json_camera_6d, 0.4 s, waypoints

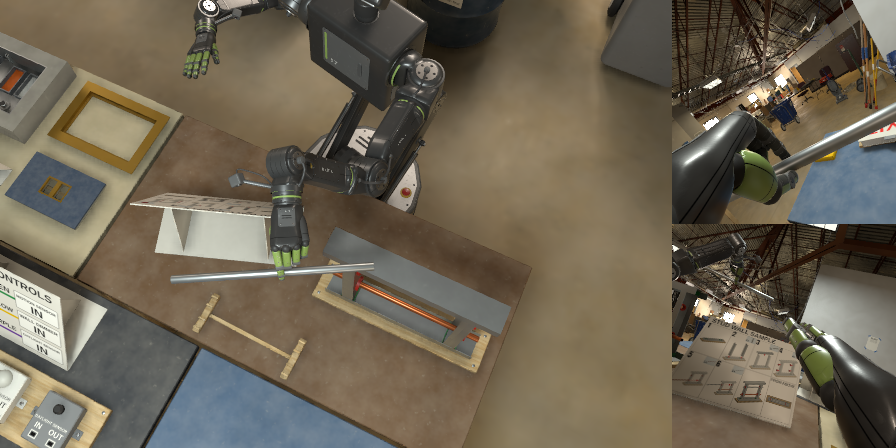R -354 -424 1795, 22 94 25, -19 29 -94, 30, tips 56 104 74, 27 144 97, 4 154 102, -17 145 97, -39 121 88. L -111 96 1266, -1 85 53, -8 -53 85, 3, tips 15 -34 124, 16 -61 125, 7 -45 62, -10 -43 56, -22 -42 51. Base. Camera 1710, 0 -37 -93
{"right": {"position": [-0.354, -0.424, 1.795], "rotation": [0.958, -0.157, -0.239, -0.186, 0.292, -0.938], "gripper": 0.030, "thumb": [0.056, 0.104, 0.074], "index": [0.027, 0.144, 0.097], "middle": [0.004, 0.154, 0.102], "ring": [-0.017, 0.145, 0.097], "little": [-0.039, 0.121, 0.088]}, "left": {"position": [-0.111, 0.096, 1.266], "rotation": [-0.996, 0.033, -0.078, -0.084, -0.526, 0.847], "gripper": 0.003, "thumb": [0.015, -0.034, 0.124], "index": [0.016, -0.061, 0.125], "middle": [0.007, -0.045, 0.062], "ring": [-0.010, -0.043, 0.056], "little": [-0.022, -0.042, 0.051]}, "base": [0.000, 0.000, 0.000]}

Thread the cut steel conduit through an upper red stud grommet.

{"right": {"position": [-0.354, -0.424, 1.795], "rotation": [0.958, -0.157, -0.239, -0.186, 0.292, -0.938], "gripper": 0.030, "thumb": [0.056, 0.104, 0.074], "index": [0.027, 0.144, 0.097], "middle": [0.004, 0.154, 0.102], "ring": [-0.017, 0.145, 0.097], "little": [-0.040, 0.122, 0.085]}, "left": {"position": [-0.112, 0.096, 1.265], "rotation": [-0.996, 0.032, -0.079, -0.084, -0.526, 0.846], "gripper": 0.000, "thumb": [0.019, -0.057, 0.115], "index": [0.019, -0.039, 0.116], "middle": [0.007, -0.045, 0.062], "ring": [-0.010, -0.044, 0.055], "little": [-0.021, -0.041, 0.051]}, "base": [-0.007, 0.024, 0.000]}
